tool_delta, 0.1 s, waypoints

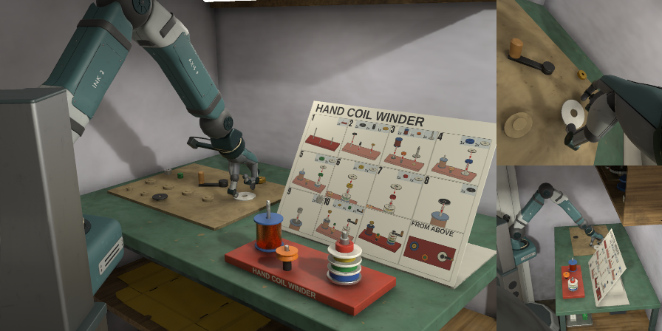R -27 474 1338, 0 100 0, 60 1 80, 37, tips 15 11 113, 15 82 114, 7 44 74. Base. Camera 495, -1 29 96, 100 4 0

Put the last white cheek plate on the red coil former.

R500500506500500500499t500501499i500501501m500500500
